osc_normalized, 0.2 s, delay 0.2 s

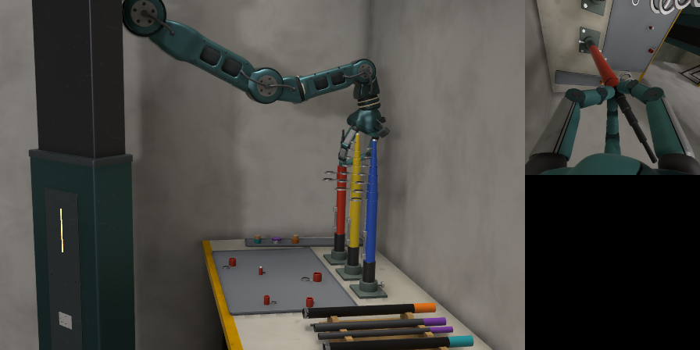R 493 -339 277, -21 35 -91, -48 78 40, 9, tips 0 -5 149, 15 9 153, -14 8 154. Base. Camera -1062 -1232 548, 79 59 -17, 61 -80 1

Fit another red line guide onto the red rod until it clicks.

[-0.012, 0.017, 0.163, -0.210, -0.129, -0.001, 0.85, 0.000, -0.010, 0.001, 0.013, 0.006, 0.004, -0.020, 0.010, 0.005, 0.000, 0.000, 0.000]
